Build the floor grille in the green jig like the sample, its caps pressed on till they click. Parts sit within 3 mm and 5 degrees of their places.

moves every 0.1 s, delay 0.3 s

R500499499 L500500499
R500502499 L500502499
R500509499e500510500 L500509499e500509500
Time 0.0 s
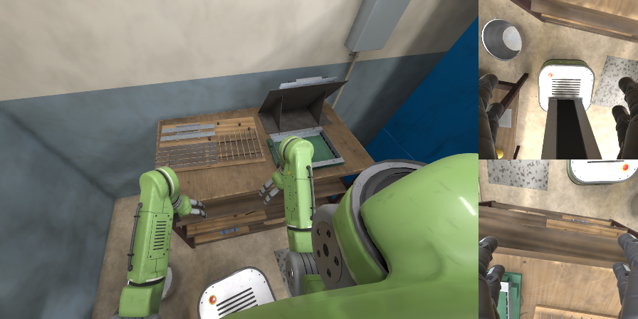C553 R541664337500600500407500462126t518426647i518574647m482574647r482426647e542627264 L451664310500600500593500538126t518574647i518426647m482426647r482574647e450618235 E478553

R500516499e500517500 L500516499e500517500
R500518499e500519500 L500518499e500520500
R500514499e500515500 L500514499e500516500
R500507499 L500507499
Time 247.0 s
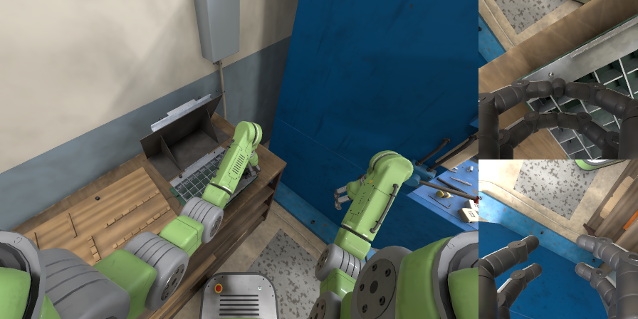C553 R605667326500600500403500522040t518472646i518528647m482528647r482472647e565631268 L510675365499600499403499474009t518512630i518487630m482495630r482505630e478624299 E500553

Li498528479
Li498528479
Li498528479
L501503502i498528479
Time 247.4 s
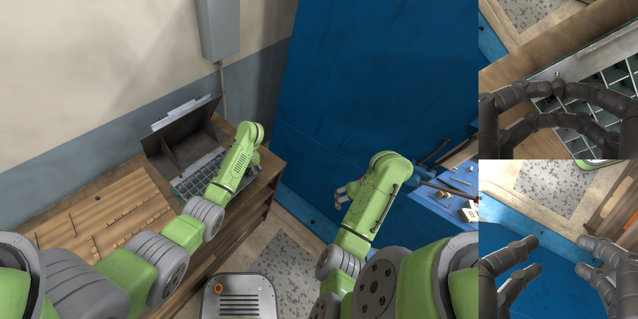C553 R605667326500600500403500522040t518472646i518528647m482528647r482472647e565631268 L510674365500600500403499474009t518512630i518487630m482495630r482505630e478624299 E500553

Li498528479
Li498528479
Li498528479
Li498528479
L502503501500500499500i498528479
L502505501500500498500i498528479
L502507501501500498500i498528479
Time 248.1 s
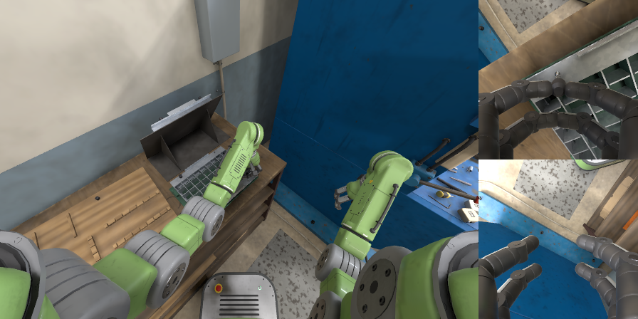C553 R605667326500600500403500522040t518472646i518528647m482528647r482472647e565631268 L510675365500600500403500474009t518512630i518487630m482495630r482505630e478624299 E500553

L501507501i498528479
L501508501i498528479
L501508501i498528479
L501507501i498528478
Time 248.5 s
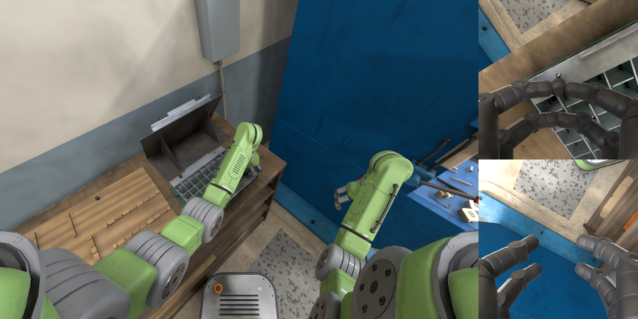C553 R605667326500600500403500522040t518472646i518528647m482528647r482472647e565631268 L511676365502600501403502474009t518512630i518487630m482495630r482505630e477626298 E500553

L501507502i498528478
L501507502i498528478
L501507501i498528478
L501507501i498528478
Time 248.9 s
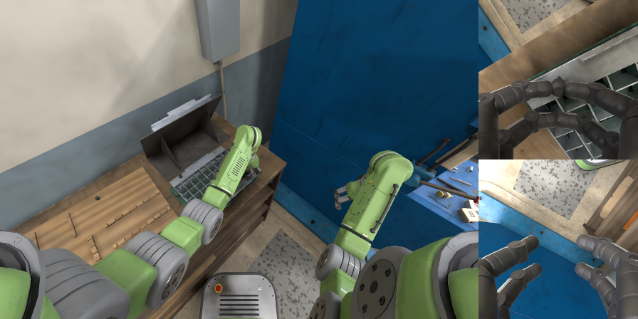C553 R605667326500600500403500522040t518472646i518528647m482528647r482472647e565631268 L510679365502600501403502474009t518512630i518487630m482495630r482505630e477626297 E500553

L502508502i498528478
L502507502i498528478
L501505502i498528478
L501505502i498527478
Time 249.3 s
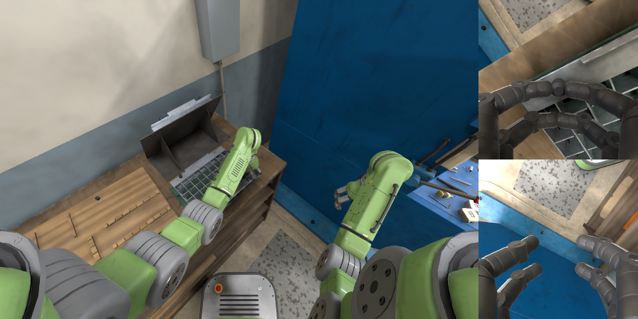C553 R605667326500600500403500522040t518472646i518528647m482528647r482472647e565631268 L510681365502600501403502474009t518512630i518487630m482495630r482505630e477627297 E500553

L501506502i497528478
L501507501i497528479
L501508501i497528479
L501509502i497528479
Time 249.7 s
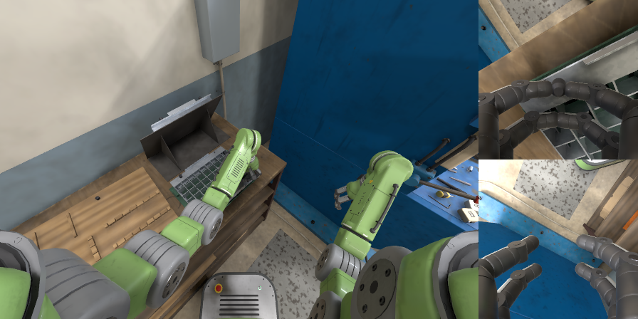C553 R605667326500600500403500522040t518472646i518528647m482528647r482472647e565631268 L511682366502600501403502474009t518512630i518487630m482495630r482505630e477627298 E500553

L501509502i497527479
L502502502500500500500i497527480
L501502502t500482489i497527480
Li497527479
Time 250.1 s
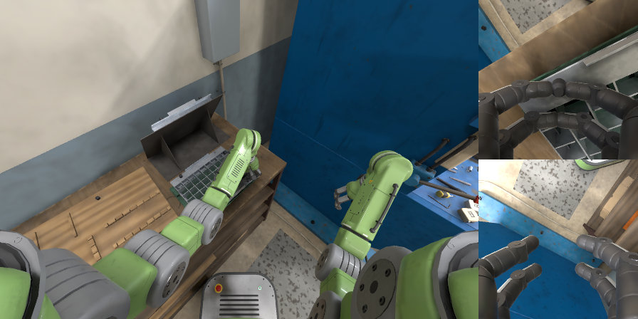C553 R605667326500600500403500522040t518472646i518528647m482528647r482472647e565631269 L511683366503600501403503474009t518513629i518487630m482495630r482505630e477627298 E500553

Li497527479
Li497527479
Li497527479
Lt501482488i497527479
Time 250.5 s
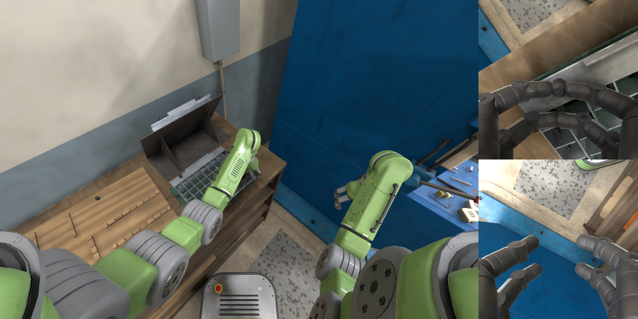C553 R605667326500600499403500522040t518472646i518528647m482528647r482472647e565631268 L511683365503600500403503474009t518513630i518488630m482495630r482505630e477627297 E500553

L501502502i497527479
L501500502i497527479
L501499501i497527479
L501498501t499482488i497527478
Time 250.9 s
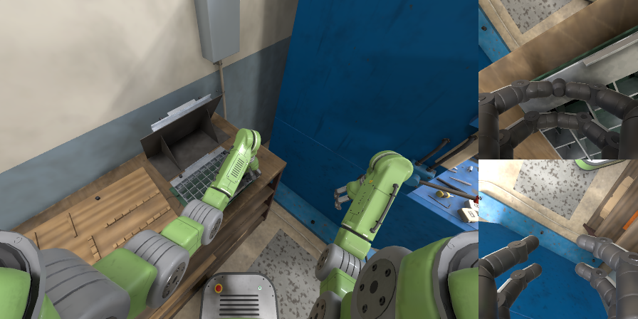C553 R605667326500600500403500522040t518472646i518528647m482528647r482472647e565631268 L511683365503600501403503474009t519513630i518487630m482495630r482505630e477627297 E500553

Li497528478
Li497528478
Li497528478
Li497528477
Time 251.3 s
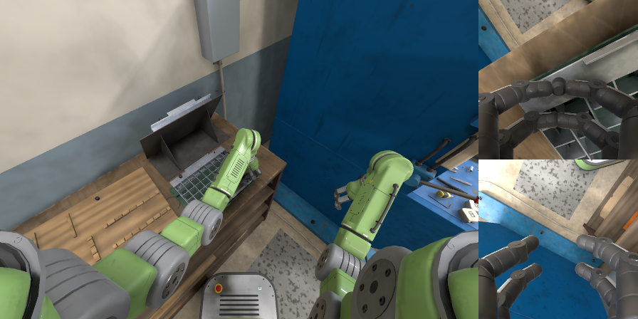C553 R605667325500600499403500522040t518472646i518528647m482528647r482472647e565631267 L510682365502600501403502474009t520513631i518487631m482495630r482505630e477627296 E500553

L501501501500500500500i498528477
Li498528477
Li498528477
Li498528477
Li498528477
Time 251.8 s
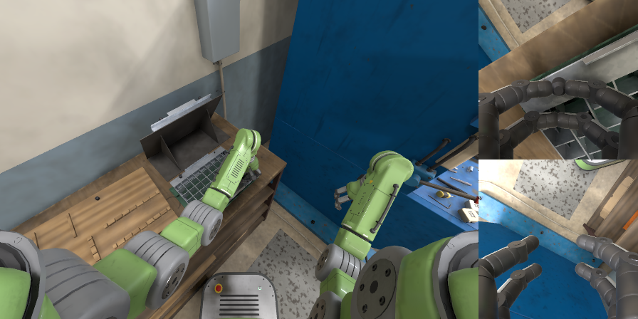C553 R605667326500600500403500522040t518472646i518528647m482528647r482472647e565631268 L510682365502600501403503474009t520512631i518487631m482495630r482505630e477627297 E500553

L501501501500500500500i498528477
Lr500474478
Lm500526477r500475478
Lm500525477
Lt499488493i500520487m500517487r500484487
L501500501499500500500t500497499i500506498m500502498r500498498
L501499501t500501500i500499500m500496500r500504500
Lt500502500m500495501r500505501
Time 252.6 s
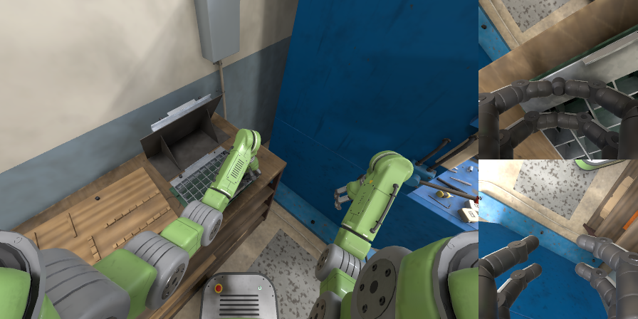C553 R605667326500600500403500522040t518472646i518528647m482528647r482472647e565631268 L510682365502600501404503474009t520512631i518487631m482495630r482505630e476627296 E500553

Lt500502499i500498499m500495500r500505500
Lt500502499i500498499m500496500r500504500
L502501502t500506499i500494499m500491500r500509500
Lt499506500i500493499m500489500r500511500
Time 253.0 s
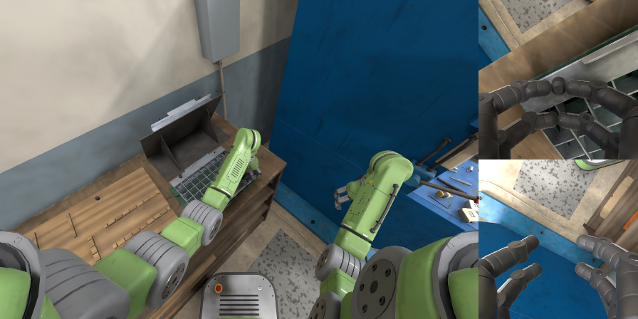C553 R605667326500600500403500522040t518472646i518528647m482528647r482472647e565631268 L510682365503600501404503474013t520515631i518485632m482491631r482509630e477627297 E500553

Lt499503500i500496500m500491500
Li500499500r500505500
Li500501500m500499500r500501500
hold
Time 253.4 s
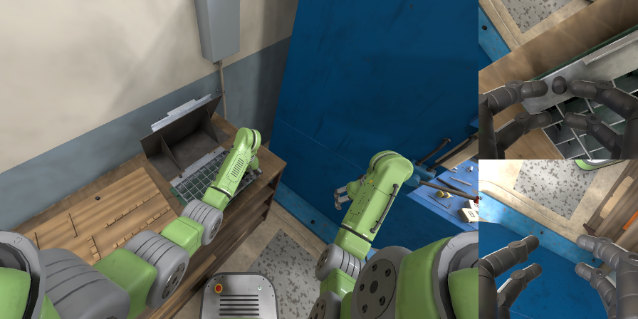C553 R605667326500600500403500522040t518472646i518528647m482528647r482472647e565631268 L511681365503600501404503474025t519520631i518480631m482482630r482518630e477627297 E500553

Li500501500
hold
Lm500501500r500499500
L501498501
L501487501
L501477502
L501477502
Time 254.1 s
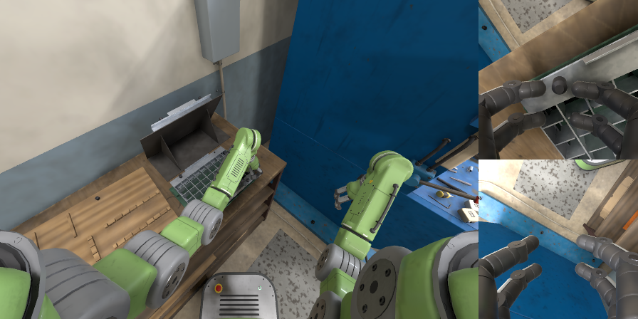C553 R605667326500600500403500522040t518472646i518528647m482528647r482472647e565631268 L511681365503600501404503474024t519520631i518480631m482480630r482520630e477627297 E500553

L502483501
L502492501
hold
hold
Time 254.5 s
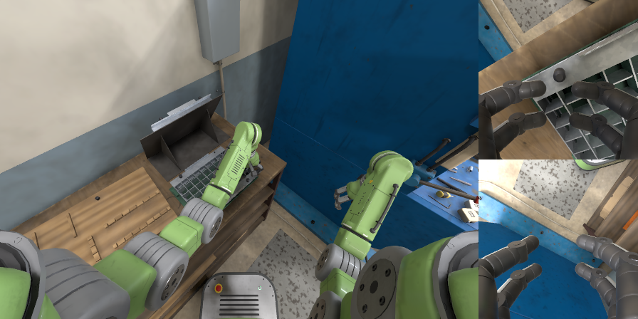C553 R605667326500600500403500522040t518472646i518528647m482528647r482472647e565631268 L511672365503600501404503474024t519520631i518480631m482480630r482520630e477625298 E500553

hold
L501501502 B502498500
B509491500
B518481500
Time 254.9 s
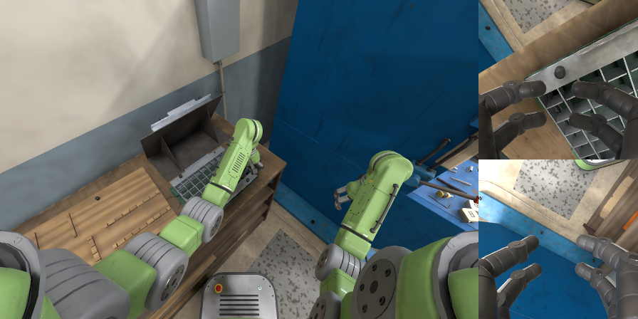C553 R605667326500600500403500522040t518472646i518528647m482528647r482472647e565631268 L511671365503600501404503474024t519520631i518480631m482480630r482520630e477624298 E500553

L504504504499500501500 B526474499
B526473499
B519480500
hold
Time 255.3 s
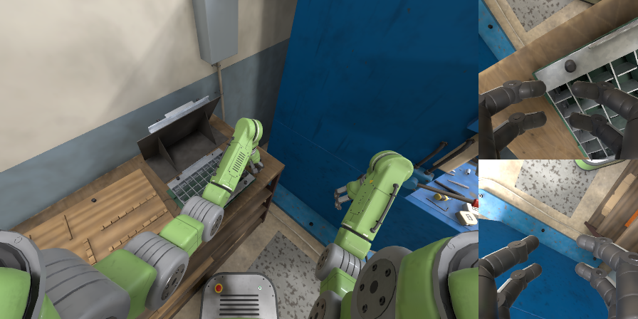C553 R607666327500600500403500522040t518472646i518528647m482528647r482472647e567631270 L512670366503600501404503474024t519520631i518480631m482480630r482520630e480624301 E500553

hold
hold
hold
hold
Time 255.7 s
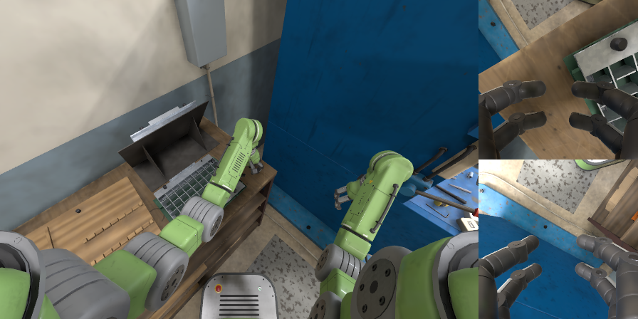C553 R604667325500600500403500522040t518472646i518528647m482528647r482472647e564631267 L510671364502600500404502474024t519520631i518480631m482480630r482520630e476624297 E500553

hold
hold
hold
hold
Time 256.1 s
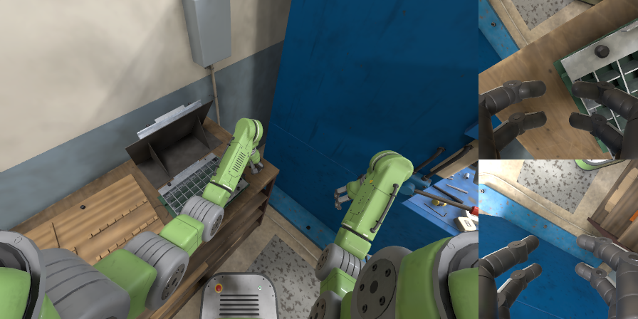C553 R606667326500600499403500522040t518472646i518528647m482528647r482472647e566631268 L511671365502600500404502474024t519520631i518480631m482480630r482520630e478624299 E500553

hold
L489500499
R503503503 L476501498500502500500
L463501495500507500500
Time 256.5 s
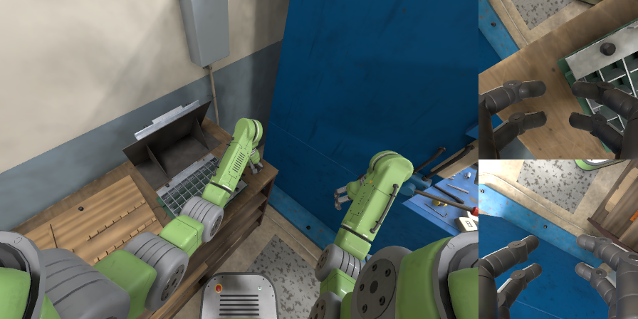C553 R605666326500600500403500522040t518472646i518528647m482528647r482472647e566631268 L510670365502600500403502474024t519520631i518480631m482480630r482520630e478624299 E500553

L454501492499512501500
L449501490499514501500
L447502490500515501500
L447502491500515501500
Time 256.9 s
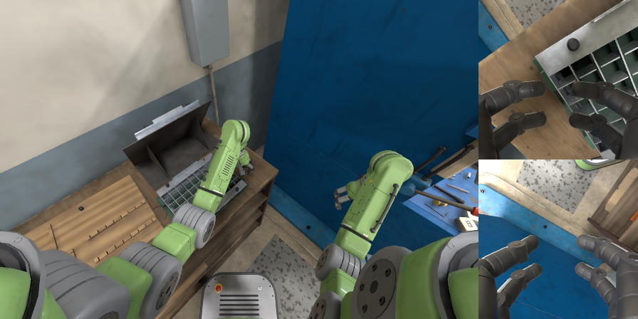C553 R605667326500600499403500522040t518472646i518528647m482528647r482472647e565631268 L495670362502600500401502483024t519520631i518480631m482480630r482520630e469628293 E500553

L448502491499516501500
L447502491499516501500
L447502491499515502500
L447502490499515502500
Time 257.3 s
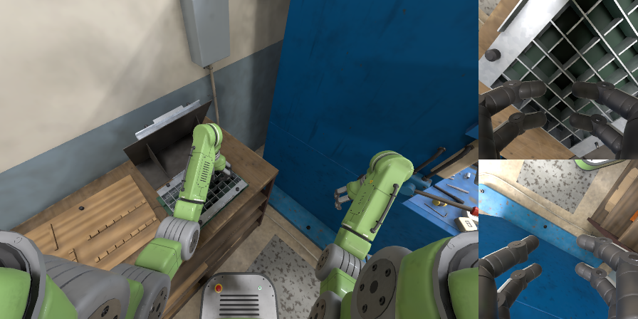C553 R606667326500600500403500522040t518472646i518528647m482528647r482472647e565631268 L472670358503600500400503506024t519520631i518480631m482480630r482520630e460631286 E500553

L446502490499516501500
L447502491500515501500
L447501491500515501500
L447501490500515501500
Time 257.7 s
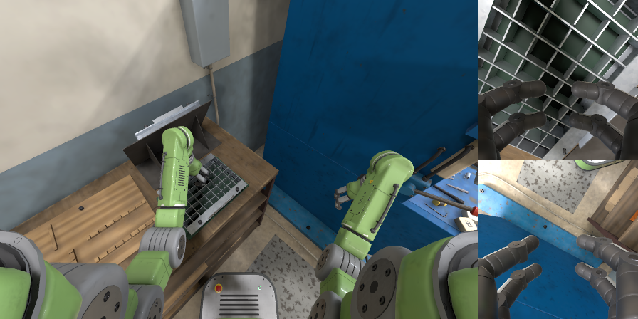C553 R606667326500600500403500522040t518472646i518528647m482528647r482472647e565631268 L449670353502600500404502529024t519520631i518480631m482480630r482520630e452630281 E500553

L447501490500515502500
L447501490500515502500
L447501491499515501500
L447501491499515501500
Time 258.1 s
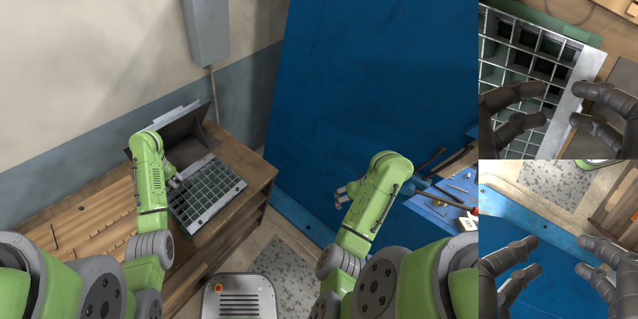C553 R606667326500600500403500522040t518472646i518528647m482528647r482472647e566631268 L425670348502600500413502550024t519520631i518480631m482480630r482520630e446628278 E500553

L447501491500515501500
L447500491500515501500
L448500490500515502500
L447500490501515502500
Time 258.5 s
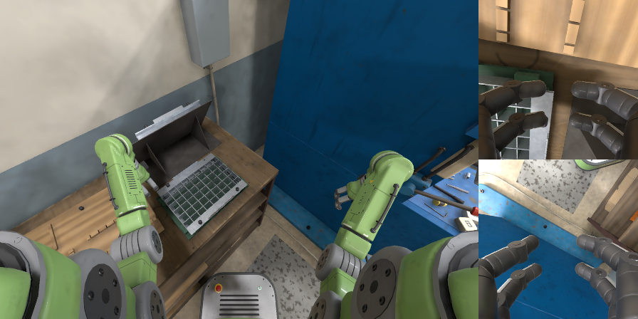C553 R606667326500600500403500522040t518472646i518528647m482528647r482472647e566631268 L399670343502600499429502570024t519520631i518480631m482480630r482520630e438625280 E500553

L448500490501515501500
L448500490500515501500
L447501491500515501500
L447501491500515501500
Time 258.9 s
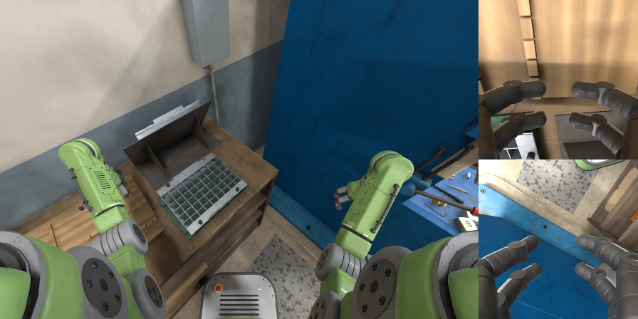C553 R606667326500600500403500522040t518472646i518528647m482528647r482472647e566631268 L378670339501600500444501583024t519520631i518480631m482480630r482520630e427621282 E500553

L448500491500515501500
L449501491501515502500
L453505491501514502500
L465514493501512501500
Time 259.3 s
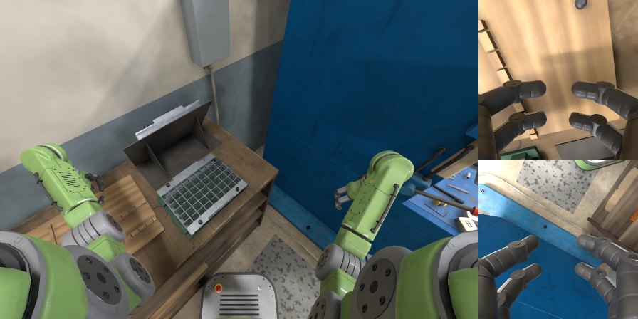C553 R606667326500600500403500522040t518472646i518528647m482528647r482472647e566631268 L355671334501600499465501593024t519520631i518480631m482480630r482520630e413615285 E500553

L477521496501509501500
L490523499500505501500
L499520501
L502512502
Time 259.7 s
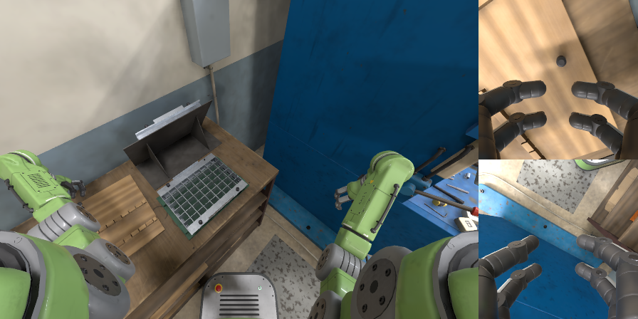C553 R606666326500600500403500522040t518472646i518528647m482528647r482472647e566631268 L338677331501600500483500599024t519520631i518480631m482480630r482520630e402609287 E500553

hold
hold
hold
hold
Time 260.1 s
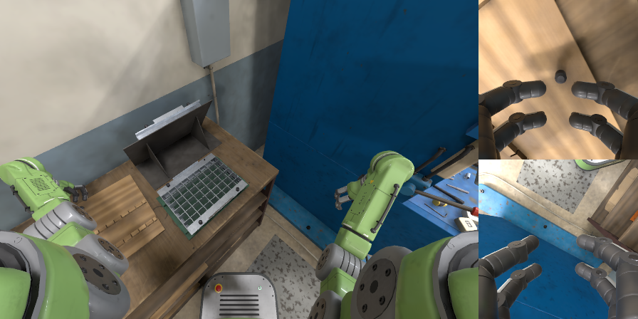C553 R606667326500600500403500522040t518472646i518528647m482528647r482472647e566631268 L338682331501600500483500599024t519520631i518480631m482480630r482520630e401610288 E500553

L502500501
L503499501
hold
hold
hold
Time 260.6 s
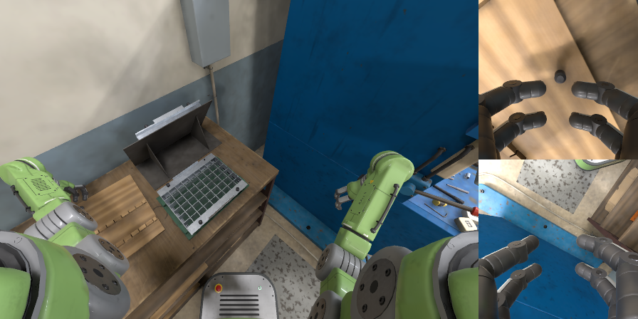C553 R606667326500600500403500522040t518472646i518528647m482528647r482472647e566631268 L338681331500600500483500599024t519520631i518480631m482480630r482520630e402610287 E500553

L502509501
L503517502
L503520502
L502517501
L502513500501500501500
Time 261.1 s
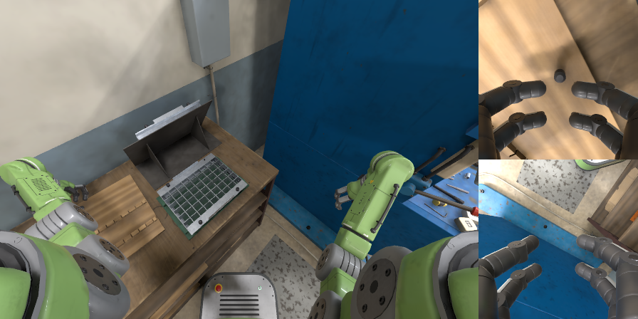C553 R606667326500600500403500522040t518472646i518528647m482528647r482472647e566631268 L338684331501600500483501599024t519520631i518480631m482480630r482520630e401611288 E500553

L502508500
L502504500
hold
hold
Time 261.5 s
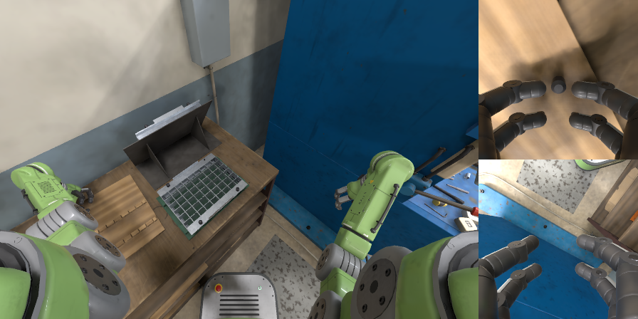C553 R606667326500600500403500522040t518472646i518528647m482528647r482472647e566631268 L338691331500600500483500599024t519520631i518480631m482480630r482520630e401612288 E500553

Lt500498500i500503500m500503500r500498501
Lt500495500i500505500m500505500r500496501
Li500505500r500495500
Lt500496500i500505500m500505500r500495500
Lt500497500i500505500m500505500r500495500
